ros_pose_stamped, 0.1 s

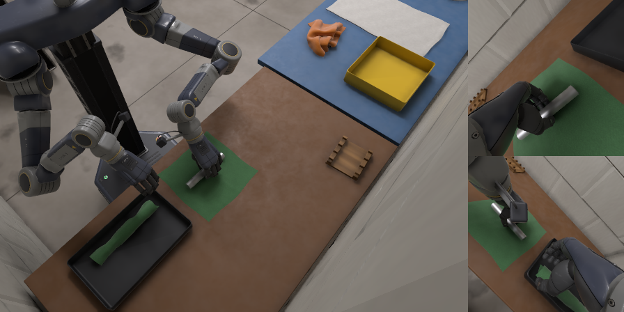R 483 -126 966, -1 0 -100, 94 34 -1, 42, tips 15 18 124, 21 75 125, 4 75 125, -12 75 121, -28 77 109. L 543 55 875, -1 0 -100, -100 4 1, 19, tips 15 -30 124, 21 -64 125, 4 -63 125, -13 -62 122, -28 -61 109. Base. Camera 1012 -249 1910, -37 35 -86, 68 73 0
right_pose: {position: {x: 0.4829, y: -0.1261, z: 0.9658}, orientation: {x: -0.574, y: -0.819, z: 0.001, w: 0.004}}
right_gripper: {position: 0.0415}
right_thumb: {thumb_x: 0.0149, thumb_y: 0.0184, thumb_z: 0.1240}
right_index: {index_x: 0.0208, index_y: 0.0750, index_z: 0.1251}
right_middle: {middle_x: 0.0036, middle_y: 0.0748, middle_z: 0.1251}
right_ring: {ring_x: -0.0124, ring_y: 0.0753, ring_z: 0.1215}
right_little: {little_x: -0.0276, little_y: 0.0775, little_z: 0.1091}
left_pose: {position: {x: 0.5426, y: 0.0549, z: 0.8748}, orientation: {x: 0.694, y: -0.720, z: -0.001, w: 0.004}}
left_gripper: {position: 0.0190}
left_thumb: {thumb_x: 0.0155, thumb_y: -0.0295, thumb_z: 0.1245}
left_index: {index_x: 0.0212, index_y: -0.0642, index_z: 0.1251}
left_middle: {middle_x: 0.0036, middle_y: -0.0628, middle_z: 0.1250}
left_ring: {ring_x: -0.0126, ring_y: -0.0616, ring_z: 0.1218}
left_little: {little_x: -0.0278, little_y: -0.0606, little_z: 0.1092}
base: {forward: 0.0000, left: 0.0000, turn_left: 0.000}

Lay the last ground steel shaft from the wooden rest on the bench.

right_pose: {position: {x: 0.4829, y: -0.1259, z: 0.9657}, orientation: {x: -0.574, y: -0.819, z: 0.000, w: 0.003}}
right_gripper: {position: 0.0418}
right_thumb: {thumb_x: 0.0146, thumb_y: 0.0178, thumb_z: 0.1237}
right_index: {index_x: 0.0212, index_y: 0.0758, index_z: 0.1248}
right_ring: {ring_x: -0.0122, ring_y: 0.0748, ring_z: 0.1215}
right_little: {little_x: -0.0274, little_y: 0.0770, little_z: 0.1089}
left_pose: {position: {x: 0.5423, y: 0.0553, z: 0.8768}, orientation: {x: 0.694, y: -0.720, z: -0.002, w: 0.004}}
left_gripper: {position: 0.0219}
left_thumb: {thumb_x: 0.0155, thumb_y: -0.0279, thumb_z: 0.1246}
left_index: {index_x: 0.0213, index_y: -0.0668, index_z: 0.1251}
left_middle: {middle_x: 0.0036, middle_y: -0.0653, middle_z: 0.1250}
left_ring: {ring_x: -0.0126, ring_y: -0.0641, ring_z: 0.1218}
left_little: {little_x: -0.0278, little_y: -0.0631, little_z: 0.1092}
base: {forward: 0.0001, left: 0.0001, turn_left: 0.000}
